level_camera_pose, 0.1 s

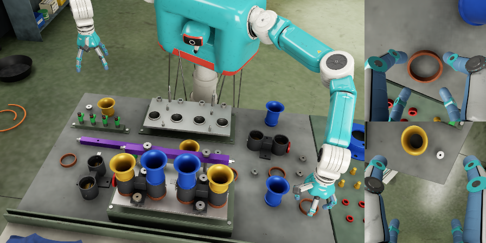R -349 696 1073, -1 100 0, -82 0 58, 126, tips 0 -73 123, 72 0 123, 0 72 123, -72 0 123. L 413 878 557, 0 100 0, -92 0 39, 69, tips 0 41 123, 42 0 123, 0 -41 123, -41 0 123. Base. Camera 916, 0 69 72, 100 0 0
R413674518499600500418500558126t500500500i500500500m500500500r500500500 L603720389500600500408500539069t500500500i500500500m500500500r500500500 B500500500

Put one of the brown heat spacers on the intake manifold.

L603724389500600500408500539060t500495500i495500500m500505500r505500500
